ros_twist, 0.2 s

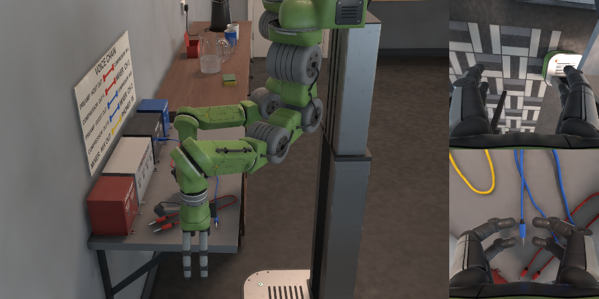R 397 -49 38, 0 0 -100, -88 48 0, 24, tips 18 -20 131, 18 20 131, -18 20 130, -18 -20 131. L 331 503 210, 0 0 -100, 0 -100 0, 126, tips 18 74 147, 18 -74 147, -18 -74 147, -18 74 147. Base. Camera 237 1368 962, 2 -87 -48, -100 -1 -3

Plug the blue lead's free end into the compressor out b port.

right_twist: {linear: {x: 0.003, y: 0.000, z: -0.001}, angular: {x: 0.00, y: 0.00, z: 0.00}}
right_gripper: {position: 0.024}
right_thumb: {thumb_x: 0.000, thumb_y: 0.000, thumb_z: 0.000}
right_index: {index_x: 0.000, index_y: 0.000, index_z: 0.000}
right_middle: {middle_x: 0.000, middle_y: 0.000, middle_z: 0.000}
right_ring: {ring_x: 0.000, ring_y: 0.000, ring_z: 0.000}
left_twist: {linear: {x: 0.000, y: 0.000, z: 0.000}, angular: {x: 0.00, y: 0.00, z: 0.00}}
left_gripper: {position: 0.126}
left_thumb: {thumb_x: 0.000, thumb_y: 0.000, thumb_z: 0.000}
left_index: {index_x: 0.000, index_y: 0.000, index_z: 0.000}
left_middle: {middle_x: 0.000, middle_y: 0.000, middle_z: 0.000}
left_ring: {ring_x: 0.000, ring_y: 0.000, ring_z: 0.000}
cmd_vel: {linear: {x: 0.000, y: 0.000}, angular: {z: 0.00}}
